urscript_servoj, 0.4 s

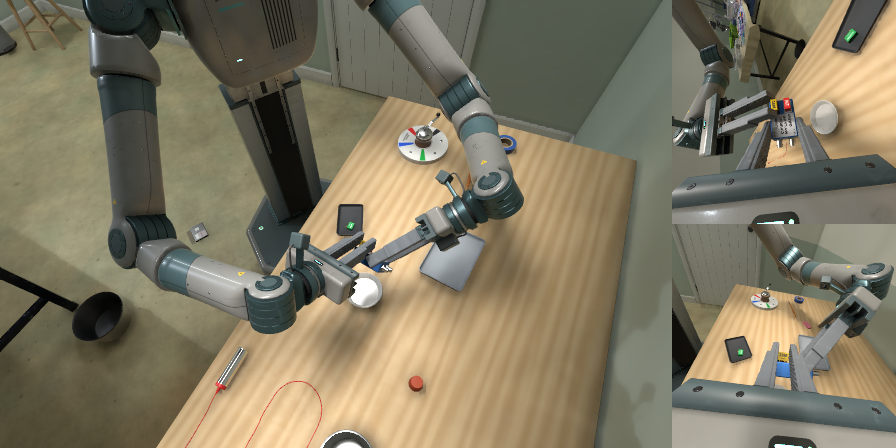R joints 48 25 -46 84 -74 84 -76, 574 -4 181, -34 80 -49, 89 44 9, 19. L joints 43 23 -40 83 -82 79 -141, 612 6 152, -18 -85 -50, -16 52 -84, 44. Torso joints 781. Camera 892 -165 819, -51 17 -84, 45 89 -9
servoj([0.8392, 0.4338, -0.7998, 1.4635, -1.2855, 1.4665, -1.3292]) # right
rq_move(217) # right
servoj([0.7546, 0.4062, -0.6931, 1.4428, -1.4294, 1.3845, -2.4606]) # left
rq_move(167) # left
set_torso([0.781])

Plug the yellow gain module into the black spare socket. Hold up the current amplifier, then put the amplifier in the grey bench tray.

servoj([0.8434, 0.4378, -0.8022, 1.4415, -1.2895, 1.4790, -1.3537]) # right
rq_move(255) # right
servoj([0.7580, 0.4067, -0.6903, 1.4345, -1.4151, 1.3980, -2.4692]) # left
rq_move(187) # left
